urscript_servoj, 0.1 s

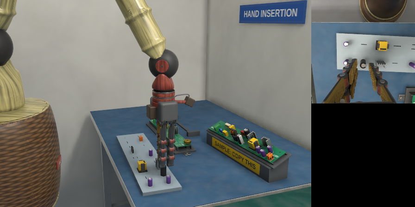R joints 12 19 38 95 0 28 152, 533 -106 68, -1 0 -100, -28 96 0, 28. Torso joints 266. Base. Camera 450 -993 466, 7 97 -25, 100 -7 -2
servoj([0.2087, 0.3344, 0.6614, 1.6649, -0.0027, 0.4875, 2.6466])
rq_move(200)
set_torso([0.266])
set_base([0.000, 0.000, 0.0000])

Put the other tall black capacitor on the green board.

servoj([0.2095, 0.3400, 0.6643, 1.6626, -0.0022, 0.4812, 2.6453])
set_base([0.000, 0.000, 0.0001])
